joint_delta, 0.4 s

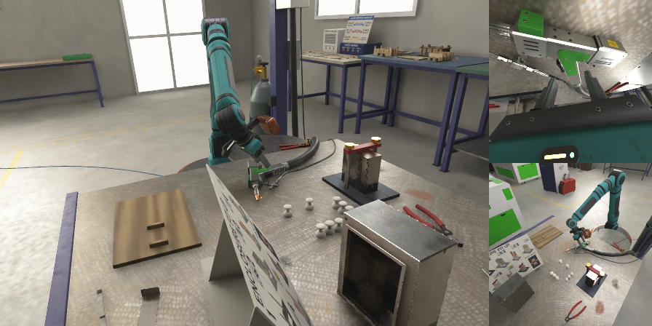R joints 8 9 114 32 74 -127, 652 28 69, -14 53 -84, -96 -27 -1, 52. Camera 1716 -324 562, -88 24 -40, 28 96 -5

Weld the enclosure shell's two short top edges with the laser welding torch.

R494504506499493504499
